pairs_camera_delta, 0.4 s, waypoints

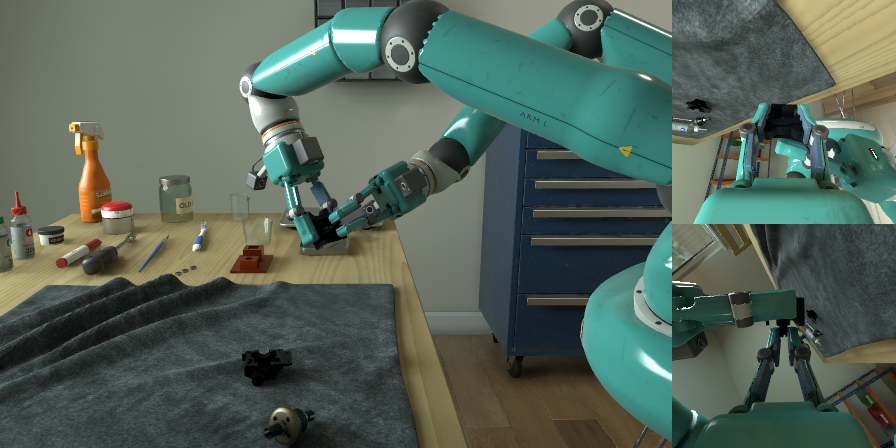R 13 -5 846, -72 41 -56, 51 86 -2, 9. L -22 10 872, 36 92 -14, 70 -17 70, 39. Camera 313, -1 -97 -23

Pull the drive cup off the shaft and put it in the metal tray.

R: position x=+2 y=+0 z=-2 rotation rx=+0.0 ry=+0.0 rz=-0.2 grip=-9 | L: position x=+0 y=-1 z=+0 rotation rx=-0.1 ry=+0.1 rz=-0.1 grip=-39
